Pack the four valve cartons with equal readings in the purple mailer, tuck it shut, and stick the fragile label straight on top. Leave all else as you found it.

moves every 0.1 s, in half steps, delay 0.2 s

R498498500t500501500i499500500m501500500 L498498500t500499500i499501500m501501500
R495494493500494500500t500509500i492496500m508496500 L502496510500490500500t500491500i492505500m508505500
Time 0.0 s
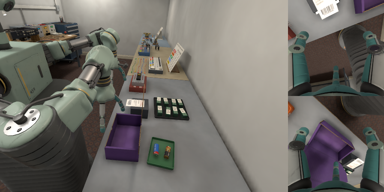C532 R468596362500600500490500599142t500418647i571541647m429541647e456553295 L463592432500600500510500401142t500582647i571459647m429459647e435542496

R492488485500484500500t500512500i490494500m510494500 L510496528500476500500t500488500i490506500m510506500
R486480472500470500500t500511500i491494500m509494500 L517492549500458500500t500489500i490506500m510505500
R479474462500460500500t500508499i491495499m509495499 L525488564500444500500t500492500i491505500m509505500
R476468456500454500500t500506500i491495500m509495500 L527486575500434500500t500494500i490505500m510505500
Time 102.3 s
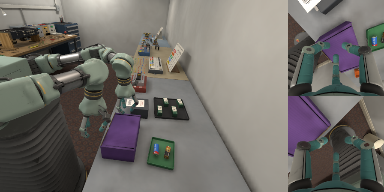C532 R463604347491599491403489480046t500471647i527516647m473516646e429542294 L486608395512599500599488493036t500526647i523487647m478487647e439556457

R604492460506526480500t500505498i494497498m503498498 L466504584498498460500
R604492460506526480500t500502500i498499500m501499500 L466510582498498460500
R592492464506524482500t500503499i496498499m503498499 L468518582498498460500
R576494472504520486500t500505498i493496497m507496498 L468522582498498458500
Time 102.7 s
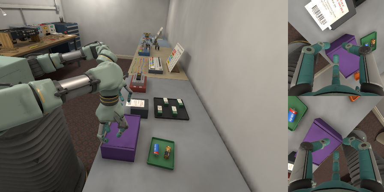C532 R483603340501600496400501497037t500474646i523513646m477513646e430544295 L481608410539592498592461495036t500526647i523487647m478487647e430559479

R550494480504514490500t500499501i501500501m500500501 L470522572498498462500
R530496488502508492500t500498501i502501501 L474518560498498470500
R512496494 L482512540500500480500
L488506524500500488500
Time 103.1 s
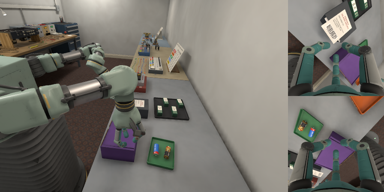C532 R497602336509600499401509509030t500476646i519511645m480511645e432547298 L476612425561579498579439497036t500526647i523487647m478487647e418566495

L494502508500500494500
hold
hold
hold
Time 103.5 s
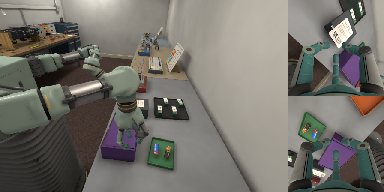C532 R498602335510599499401511510035t500474646i522513646m478513647e432547298 L475613430567574497574433498036t500526647i523487647m478487647e415569498

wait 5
R496498496
L500496498
hold
hold
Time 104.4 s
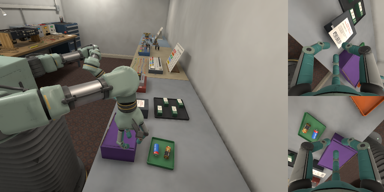C532 R498602335510599499401511510035t500474646i522513646m478513647e432547297 L475613430567574497574433498036t500526647i523487647m478487647e415569498

hold
L510514500
L524532500
L530548498
L528550496
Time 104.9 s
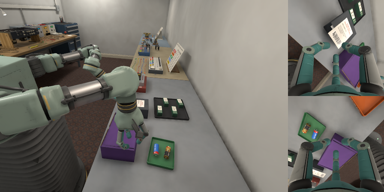C532 R498602335511599499401511510035t500474646i522513646m478513647e432547297 L477616430567574497574433498036t500526647i523487647m478487647e416570498

L526542496
L526532498
L528518498
L528508498
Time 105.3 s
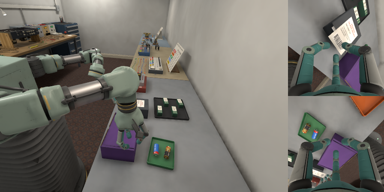C532 R498602335510599499401511510035t500474646i522513646m478513647e432547297 L482624429567574497574433498036t500526647i523487647m478487647e418576496

L520502498
L508498498
hold
hold
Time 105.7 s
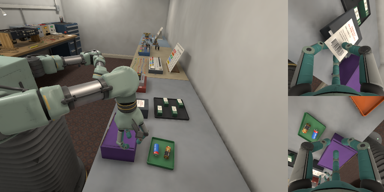C532 R498602335510599499401511510035t500474646i522513646m478513647e432547297 L487626429567574497574433497036t500526647i523487647m478487647e419577495

hold
L498492500t500496500i496502500m504502500
L500488500t500495500i496503500
L498486500t500495500i496503500m504503500
L496486498t500495500i496503500m504503500
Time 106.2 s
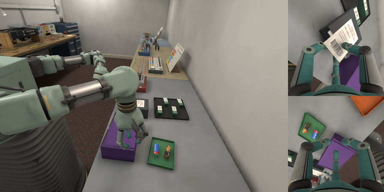C532 R498602335510599499401511510035t500474646i522513646m478513647e432547297 L487626429567574497574433497033t500524647i521487647m479488647e419577495

L494486498t500495500i495502500m504503500
L494486498t500495500i495502500m505502500
L496486498t500495500i495502500m505502500
L498486498t500495500i495503500m505502500
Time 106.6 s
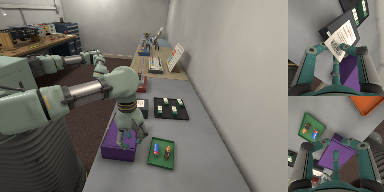C532 R498602335510599499401511510035t500474646i522513646m478513647e432547297 L487624429567574497574433498021t500518647i516491647m484491647e419576495

L500484498t500495500i496503500m505503500
L500484498t500495500i495503500m505503500
L500486498t500495500i495503500m505503500
L500488498t500495500i495503500m505503500
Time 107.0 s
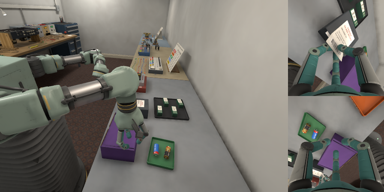C532 R498602335510599499401511510035t500474646i522513646m478513647e432547297 L487622429567574497574433498009t500512647i511493647m489493647e419574495

L500490500t500499500i495503500m505503500
Lt500497499i497502498m504503498
L498496500t500493495i492505494m507505494
L498494498t500488493i487508491m512507491
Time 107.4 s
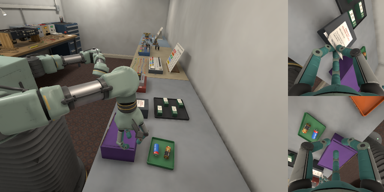C532 R498602335510599499401511510035t500474646i522513646m478513647e432547297 L487620429567574497574433497002t500510648i507495648m493496648e419574495

L496476498t500488493i486508490m513508490
L496454498i487508491
L492424496
L492408490i488507492
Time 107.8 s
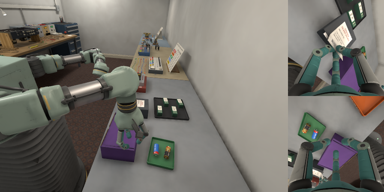C532 R498602335510599499401511510035t500474646i522513646m478513647e432547297 L487618429567574497574433498000t500508646i506496646m494496646e419572495

L498414460500500502500
L508436428500502504500
R498498498 L516460400502504504500e562458412
L518472388502504504500
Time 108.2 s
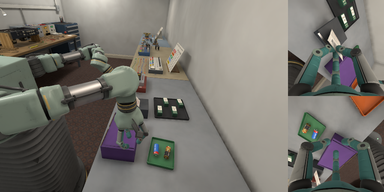C532 R498602335511599499401511510035t500474646i522513646m478513647e432547297 L487603425566575497575434498000t500508646i506496646m494496646e422563490

L518480386502502506500
L518486386500504506500
L518490386500504504500
L518494386500504504500
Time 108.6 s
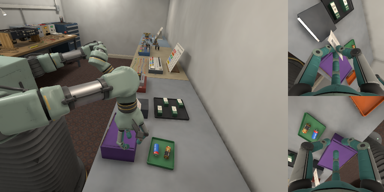C532 R498602335510599499401510510035t500474646i522513646m478513647e432547297 L491599405563577497577437495000t500508646i506496646m494496646e433557472

L518496386500504504500
L518498388500504506500
L516500402
L512500422500502502500
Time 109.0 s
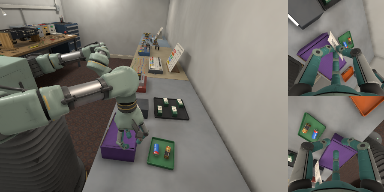C532 R498602335510599499401511510035t500474646i522513646m478513647e432547297 L495598381560580495579440493000t500508646i506496646m494496646e440555452

L506500450500502502500
L502500472
L500498488
hold
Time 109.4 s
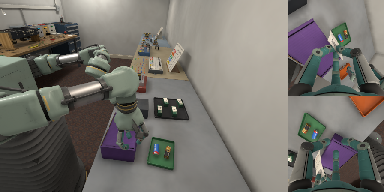C532 R498602335510599499401511510035t500474646i522513646m478513647e432547297 L497599370559581495581441492000t500508646i506496646m494496646e442555440

hold
hold
hold
hold
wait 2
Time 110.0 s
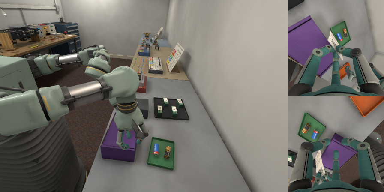C532 R498602335510599499401511510035t500474646i522513646m478513647e432547297 L497599369559581495580441492000t500508646i506496646m494496646e442556439

hold
L498498504
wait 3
L476506504
L454514508
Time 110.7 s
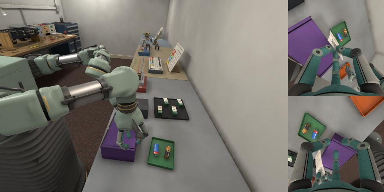C532 R498602335510599499401511510035t500474646i522513646m478513647e432547297 L497599369559581495580441492000t500508646i506496646m494496646e442556440

L442518510
L444516508
L448516506
R498498504 L452518504
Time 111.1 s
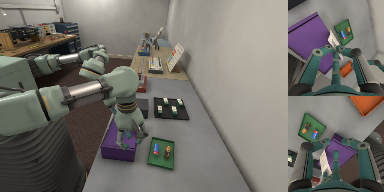C532 R498602335510599499401511510035t500474646i522513646m478513647e432547297 L489602371559581494580441492000t500508646i506496646m494496646e442556443

R498506524 L458524506
R500512550 L462528504
R500522580 L468534506
R502526598 L472534504
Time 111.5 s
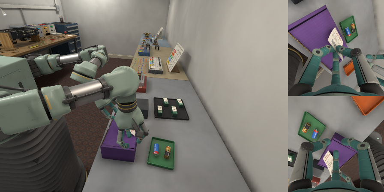C532 R498603338510599499401511510035t500474646i522513646m478513647e433547300 L481607371559581495580441492000t500508646i506496646m494496646e442557445

R502530610 L478534504e502514500
R502530608 L482532502e502508498
R500526594 L488528500e502506500
R500518574 L492522500
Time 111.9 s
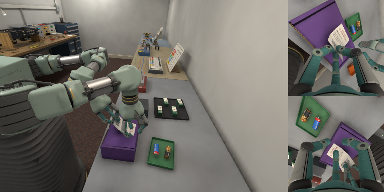C532 R499609360510599499401510510035t500474646i522513646m478513647e437551315 L476614372559581495580441492000t500508646i506496646m494496646e443559445

R498514550 L494514500
R498508530
hold
hold
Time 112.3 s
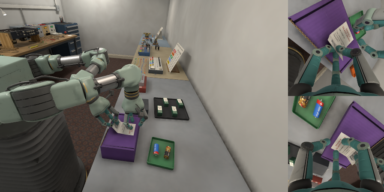C532 R499612369510599499401510510035t500474646i522513646m478513647e438554325 L476617372559581494580441492000t500508646i506496646m494496646e443560444

hold
hold
hold
hold
hold
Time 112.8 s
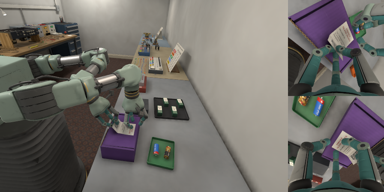C532 R499612369511599499401511510035t500474646i522513646m478513647e438554326 L476617372559581494580441492000t500508646i506496646m494496646e443560445

hold
hold
L498496498
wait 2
R492520502 L498498498
R486538504
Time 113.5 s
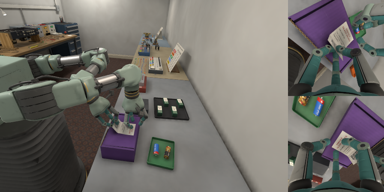C532 R499612369511599499401511510035t500474646i522513646m478513647e438554326 L476617372559581495581441492000t500508646i506496646m494496646e443560444

R486546504
R492536502500502500500
R496526500
R496520498
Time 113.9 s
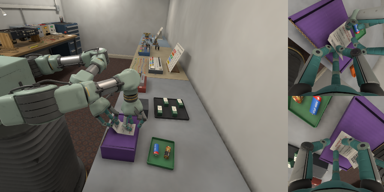C532 R498619370510599499401510510035t500474646i522513646m478513647e439558324 L476617372558581495581441492000t500508646i506496646m494496646e443560444

R496518498
hold
Ri500502501m500502501
Ri501503501m500503501
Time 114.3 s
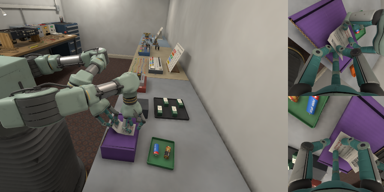C532 R498620370511599499401511511034t500474646i522511646m478511646e439559324 L475616372559581494580441492000t500508646i506496646m494496646e443560444

Ri501503502
Ri501504502m499503502 Lt500504499
Rm499504502
Lt500504499m512507492
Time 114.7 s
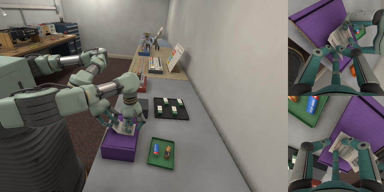C532 R498620370510599499401510511035t500474646i522511645m478512645e439559324 L476617372559581495580441492000t500509646i506497646m494497646e443561444

Ri501504502m499504502 Lt500504500
Ri501504503 Lt500505500
Ri501505503m499504503 Lt500505499
Lt500505499
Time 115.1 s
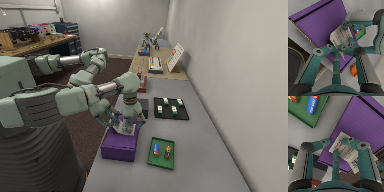C532 R498620370510599499401510511035t500474646i522512646m478512646e439559324 L476617372559581495580441492002t500516646i506501644m495501644e443561444

Rm499505503 Lt500503500
Rm499505502 Lt500502501
Ri502505502
Ri502506502 Lt500500501
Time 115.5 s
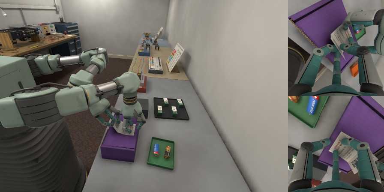C532 R498620370510599499401511511035t500474646i522512647m478512647e439559324 L476617372559581494580441492005t500520645i506502644m495501644e443561444

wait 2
Rm498505502
Ri503506502
L496496500
L494496500
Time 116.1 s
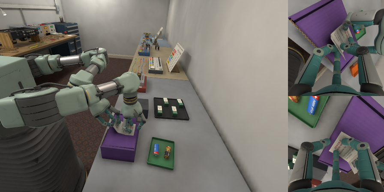C532 R498620370511599499401511511035t500474646i522512647m478513647e439559324 L476617372559581495580441492006t500521647i506502644m495501644e443561444

Rm498506501 L492494500
Ri503506502 L490494500
L488494502
L486494502
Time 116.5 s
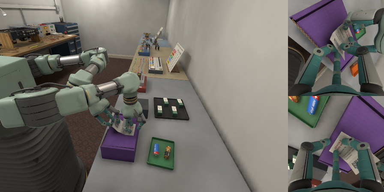C532 R498620370511599499401511511035t500474646i522513646m477513646e439559324 L474616372559581495580441492006t500521647i506502644m495502644e443560444

L482490502
Ri504505503 L478488502
Rm498504502 L476488502
R496514500m498504502 L480488506500500502500
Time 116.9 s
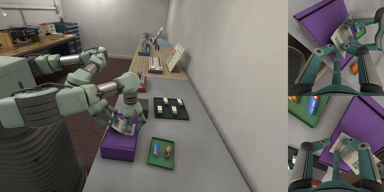C532 R498620370510599499401511511036t500474646i522514646m478514646e439559324 L472615372559581494580441492006t500521647i506502644m495502644e443559445

R496504500i505504502m498504502 L490482528500500514500
R494490500m498503502 L504476556502500528500
R482472502500498504500i505504502 L516474582504500534500
R466458504500498506500 L522474596504500534500
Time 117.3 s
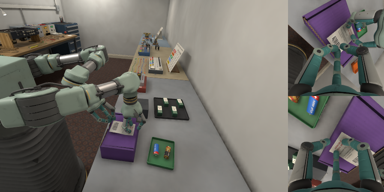C532 R498620370510599499401510511038t500474646i523515647m477515647e439558324 L470612377552585495585448492006t500521647i506502644m495502644e441557450

R444460504502500510500i499497499m501498499 L528478606502500528500
R430478506502500510500i497496498m501497498 L534482612502500524500
R422496506502500512500 L538484614502500520500
R426504506502500510500m501498499 L540484614502500518500
